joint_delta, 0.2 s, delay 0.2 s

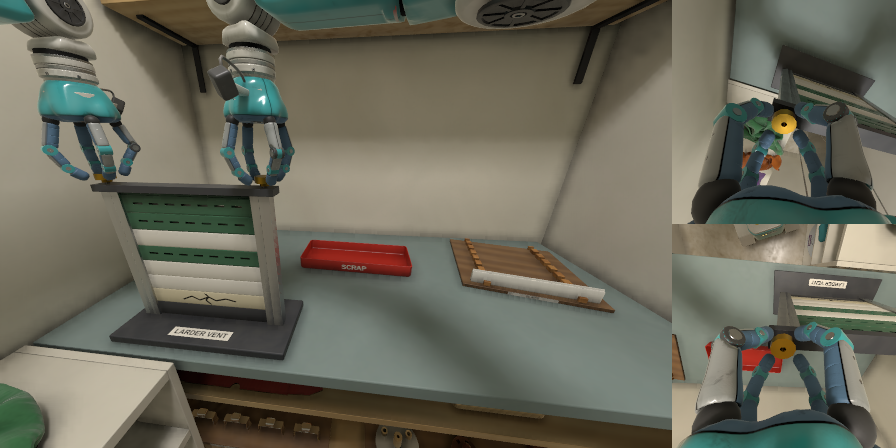R joints 98 11 -70 46 93 -94 24, 535 20 308, 0 1 -100, 86 51 0, 36, tips 0 -24 123, 24 0 123, 0 25 123, -24 0 123. L joints 90 40 -74 43 -86 94 -23, 622 286 311, 0 1 -100, 71 -71 0, 36, tips 0 25 123, 24 0 123, 0 -25 123, -24 0 123. Torso joints 510. Base. Head -12 21. Camera 168 -19 363, 91 -19 -36, -20 -98 0

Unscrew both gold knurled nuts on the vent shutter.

R499499505500495498999500t500501500i501500499m500500500r500500500 L496504507507497500001499t500499500i500500500m500500500r500500500 B500500500
